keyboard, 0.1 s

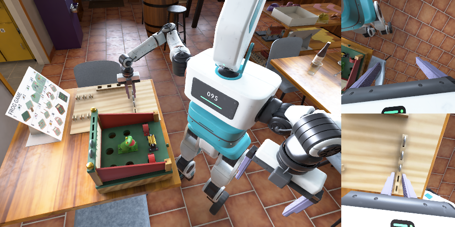R -235 827 931, 0 100 0, 97 0 23, 27. L 264 519 200, 0 100 0, 71 0 -70, 128. Base. Camera 939, 2 73 69, 100 -2 0

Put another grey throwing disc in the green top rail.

R> f13 w4
